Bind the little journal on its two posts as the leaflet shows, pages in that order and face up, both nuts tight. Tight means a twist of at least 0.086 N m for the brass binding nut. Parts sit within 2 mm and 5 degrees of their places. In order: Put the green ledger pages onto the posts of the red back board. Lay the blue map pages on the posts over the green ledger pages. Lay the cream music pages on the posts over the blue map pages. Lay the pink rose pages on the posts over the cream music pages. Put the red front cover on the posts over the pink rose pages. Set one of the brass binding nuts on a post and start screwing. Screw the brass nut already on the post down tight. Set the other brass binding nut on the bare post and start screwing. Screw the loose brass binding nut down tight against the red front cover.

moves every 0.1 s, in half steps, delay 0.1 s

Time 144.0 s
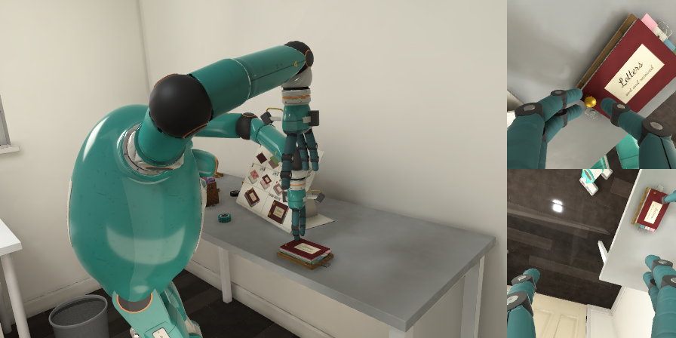C514 R521558453500600500547500588126t500425646i512574647m488574647e472515399 L529625529500600500487500401022t500520645i512481647m488481647e494550593

L501502502500382500500
L501500502500382500500
L501500502502382500500
L500500502502382500500
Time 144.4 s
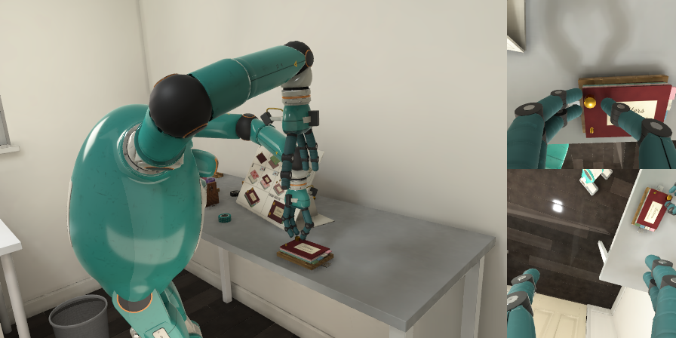C514 R521558453500600500547500588126t500425646i512574647m488574647e472515399 L529625530499600500568500427022t500520645i512481647m488481647e494551594

L500500502500382500500
L499500504500382500500
L497502503502382500500
L497502503502382500500
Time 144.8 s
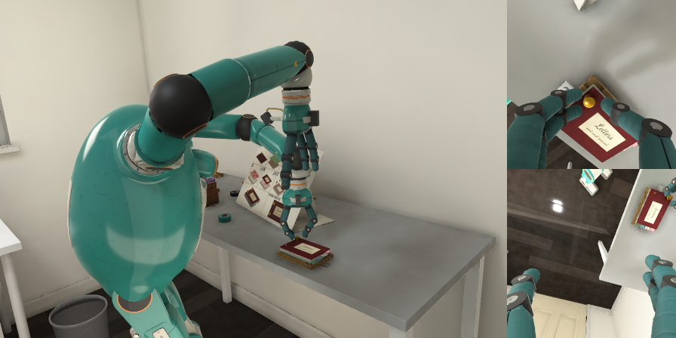C514 R521558453500600500547500588126t500425646i512574647m488574647e472515399 L529625530499600499600501506022t500520645i512481647m488481647e494551594

L498502501502382500500
L498502501500382500500
L496500499500382498500
L498500500502382500500
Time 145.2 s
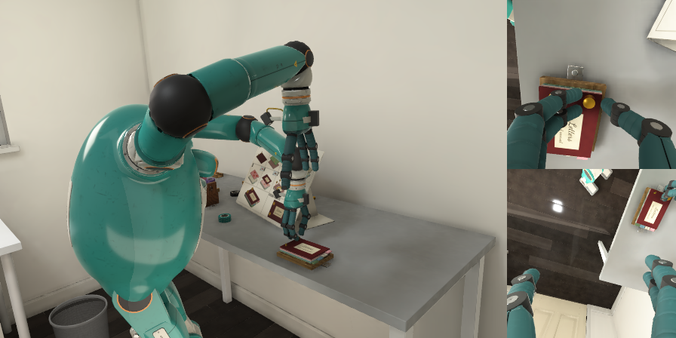C514 R521558453500600500547500588126t500425646i512574647m488574647e472515399 L528626531499600499560501580022t500520645i512481647m488481647e493552595

L499500498502388500500
L499502498500426500500
L498502500500464500500
L498500501500484500500
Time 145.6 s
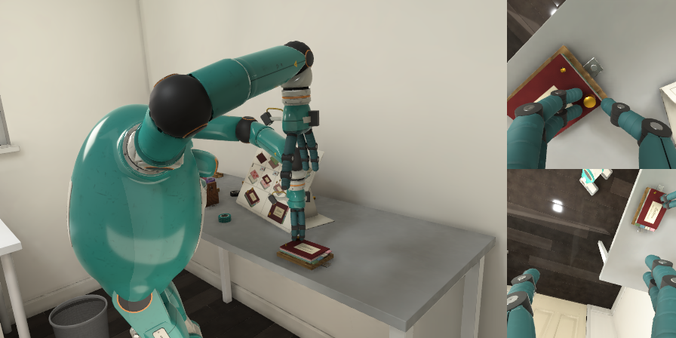C514 R521558453500600500547500588126t500425646i512574647m488574647e472515399 L528626530500600500497500600022t500520645i512481647m488481647e493553595

L500500500500488500500
L500500500500488500500
L500502500500488500500
L500500500500488500500
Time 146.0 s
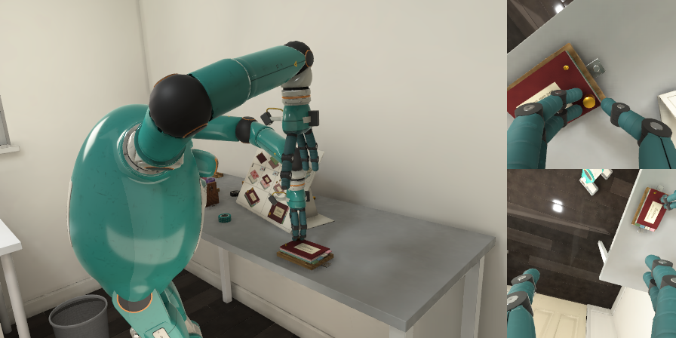C514 R521558453500600500547500588126t500425646i512574647m488574647e472515399 L528626530500600500487500599022t500520645i512481647m488481647e493554595

L500500500500488500500
L500500500500488500500
L499500498500488500500
L497500487e493534494
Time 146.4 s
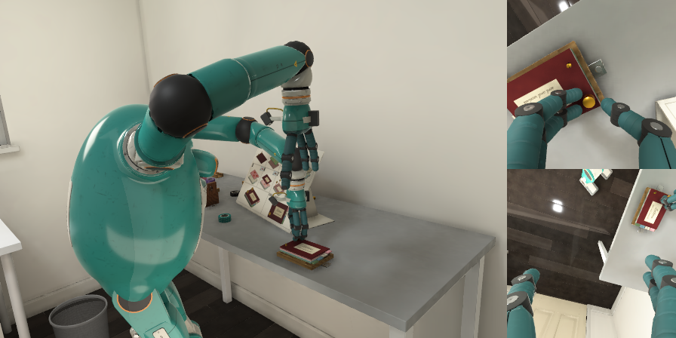C514 R521558453500600500547500588126t500425646i512574647m488574647e472515399 L528626530500600500478500598022t500520645i512481647m488481647e493554595

L497498479499496498500e477602484
L501498494499488498500e456650477
L505502515502480500500e457618480
L502504517502480500500e475558486
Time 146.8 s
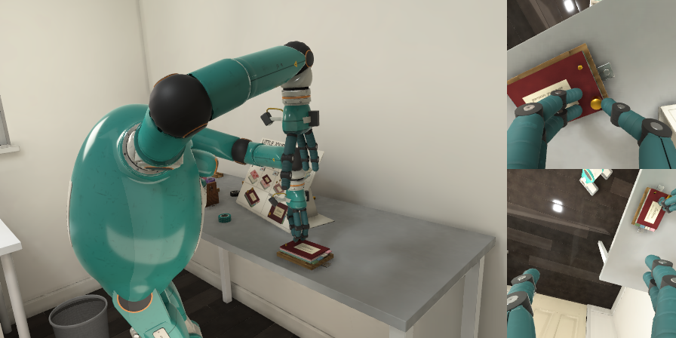C514 R521558453500600500547500588126t500425646i512574647m488574647e472515399 L527626529500600499471501596023t500521645i512481647m488481647e488572592

L501500504502486499500e488522491
L500498498500488498500e491520488
L500502500500488500500e488526483
L500500500500490500500
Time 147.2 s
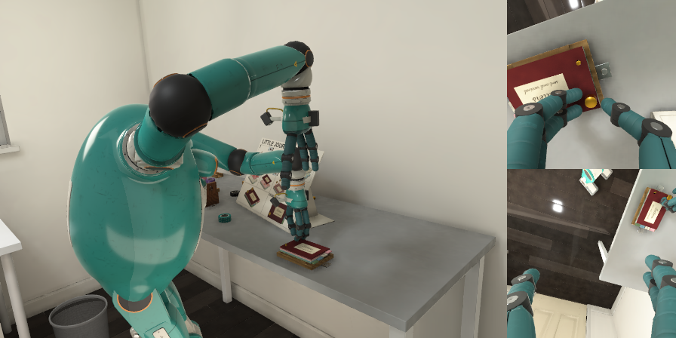C514 R521558453500600500547500588126t500425646i512574647m488574647e472515399 L528626530500600499460500592023t500521645i512481647m488481647e484581590

L500500500e494510490
L500502500500498500500
hold
hold
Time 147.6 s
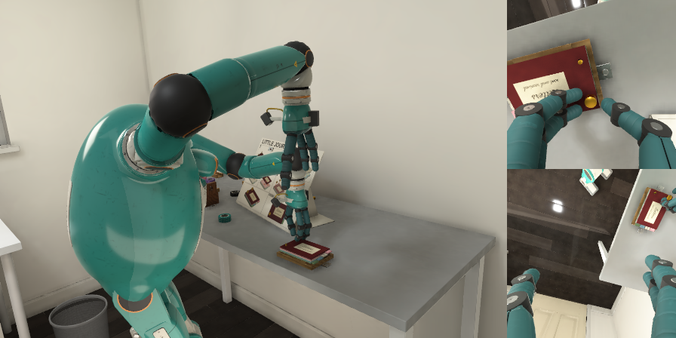C514 R521558453500600500547500588126t500425646i512574647m488574647e472515399 L528626530500600499457500590023t500521645i512481647m488481647e483584588

L498498501t500496501i500506500m500505500
hold
L498500501t500495500i500506500m500505500
Lt500494500i500506500m500505500
Lt500494500i500506500m500505500
